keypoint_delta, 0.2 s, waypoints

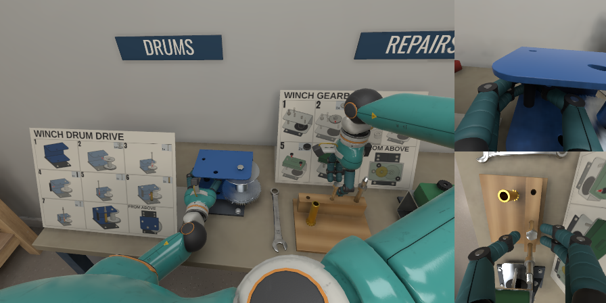R 264 521 448, 0 100 -1, 3 1 100, 32, tips 0 -25 145, 12 24 147, -12 24 147. L -101 574 565, 7 5 100, 100 -1 -7, 12, tips 0 15 145, 12 -14 147, -12 -15 146. Base. Camera 648, -4 66 75, 100 6 0

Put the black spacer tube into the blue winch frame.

R500499500500500510499500489t500505500i500495500m500495500 L500499500489500501512500499t500482491i500517493m500513494 B501500500
